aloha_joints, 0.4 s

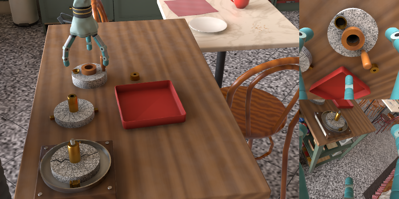R joints 13 60 37 115 -97 108 -150, 381 -358 1127, 49 78 -39, 85 -52 1, 142, tips 0 -82 147, 71 41 147, -71 41 147. L joints 97 72 -91 110 132 -115 -3, 422 405 956, 0 0 -100, -17 99 0, 129, tips 0 73 146, 62 -36 147, -63 -36 147. Torso joints 328. Base. Camera 789 -715 1589, -11 81 -57, 99 14 0
[1.697, 1.251, -1.593, 1.919, 2.309, -2.015, -0.061, 0.91, 0.000, 0.073, 0.146, 0.062, -0.036, 0.147, -0.063, -0.036, 0.147, 0.221, 1.047, 0.654, 2.015, -1.685, 1.886, -2.615, 1.00, 0.000, -0.082, 0.147, 0.071, 0.041, 0.147, -0.071, 0.041, 0.147, 0.328, 0.000, 0.000, 0.000]

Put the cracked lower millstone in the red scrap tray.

[1.790, 0.999, -1.604, 1.956, 2.423, -2.047, 0.143, 0.90, 0.000, 0.073, 0.146, 0.063, -0.036, 0.147, -0.063, -0.036, 0.147, 0.221, 1.048, 0.653, 2.015, -1.685, 1.885, -2.614, 1.00, 0.000, -0.082, 0.147, 0.071, 0.041, 0.147, -0.071, 0.041, 0.147, 0.328, 0.000, 0.000, 0.000]
